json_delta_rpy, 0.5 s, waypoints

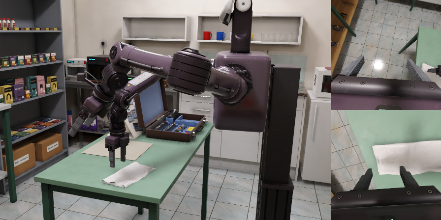R 536 -2 96, 0 0 -100, -29 -96 0, 66. L 549 308 335, 58 0 -82, 0 -100 0, 104. Base. Camera 75 1291 650, 19 -95 -23, -98 -20 2

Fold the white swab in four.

{"right": {"position": {"x": 4.2, "y": 26.8, "z": -57.6}, "rotation": {"roll": 0.0, "pitch": 0.0, "yaw": 0.3}, "grip": 0.54}, "left": {"position": {"x": -0.1, "y": 0.2, "z": 0.1}, "rotation": {"roll": -0.6, "pitch": 0.2, "yaw": 0.3}}}
